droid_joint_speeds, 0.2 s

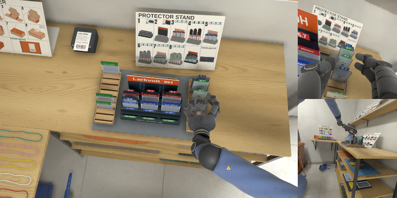R joints 126 42 -124 114 -53 -43 -126, 949 -271 1063, 90 -13 -42, -2 -97 25, 44, tips 0 -34 177, 15 32 178, -15 33 179. Torso joints 535. Base. Camera 518 -48 2200, 36 0 -93, 1 -100 0

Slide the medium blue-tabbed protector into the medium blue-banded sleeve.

[-0.15, 0.07, 0.15, 0.00, -0.04, -0.09, -0.08, 0.71, 0.000, 0.000, 0.000, 0.000, 0.000, 0.000, 0.000, 0.000, 0.000, -0.006, 0.000, 0.000, 0.00]
